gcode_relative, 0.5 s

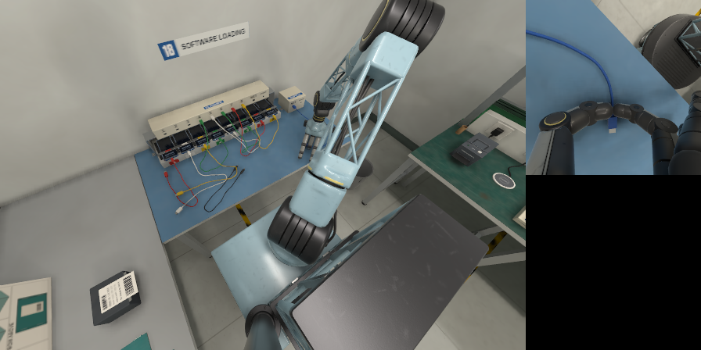R 429 -468 805, -8 12 -99, -55 82 15, 0, tips 0 -13 158, 30 125 157, 0 8 161, -30 124 157. Base. Camera -3 163 1631, 44 -31 -85, -57 -82 0

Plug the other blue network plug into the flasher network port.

G91 G1 X0.0 Y-0.2 Z9.8
M100 (index) 0.0 -5.2 4.4
M100 (middle) 0.0 -0.9 -0.3
M100 (ring) 0.0 -5.9 5.0
